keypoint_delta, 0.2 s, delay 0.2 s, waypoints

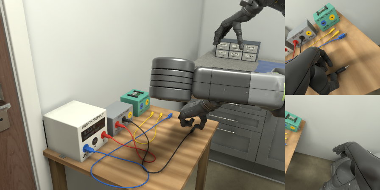R 351 197 1002, 0 100 0, -66 0 75, 96, tips 15 -12 123, 21 106 124, 4 106 125, -13 107 122, -28 104 102. L 193 477 809, 7 99 12, 88 0 -48, 7, tips 17 -31 106, 18 -63 108, 6 -43 74, -10 -40 66, -21 -39 60. Base. Camera 501, 0 39 92, 100 -1 0

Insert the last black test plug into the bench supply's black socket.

R499500500t500500500 L500525498496501502504501498t500497500i500504500m500500499r500500499l500500500 B500500499
